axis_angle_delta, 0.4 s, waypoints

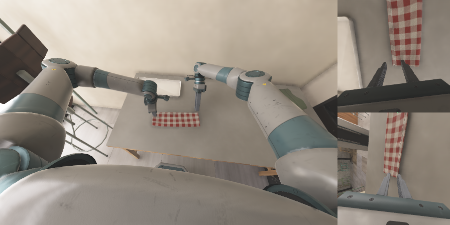R 581 -121 50, -65 -8 -75, 75 7 -66, 25. L 524 163 43, 16 3 -99, -97 -19 -16, 52. Base. Head 8 58. Camera 125 11 697, 52 7 -85, 14 -99 0

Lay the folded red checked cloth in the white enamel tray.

right position: -0.1 0.1 2.2; rotation: -0.02 -0.59 -0.81 18.5; gripper: 2.8
left position: -1.0 -0.4 1.9; rotation: -0.08 0.18 0.98 20.0; gripper: 4.9
base: 0.0 0.0 0.0
